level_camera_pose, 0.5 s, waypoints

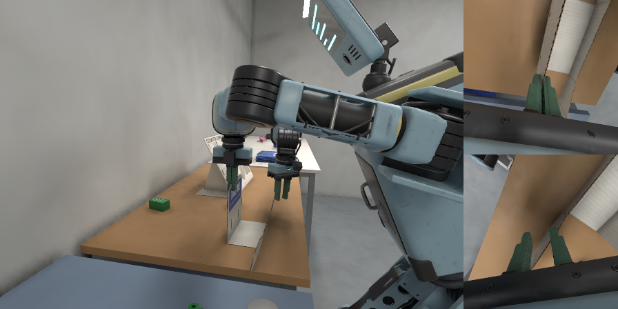R 185 311 932, -4 100 2, -86 -3 -52, 27. L 6 239 796, 0 100 0, 96 0 -27, 1. Base. Camera 407, 0 17 99, 100 -2 0
R546578483496600502414497448027 L502560449500600500596500473001 B500500500

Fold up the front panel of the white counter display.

R551573496500600499410500544031 L501561446501600499596499473000
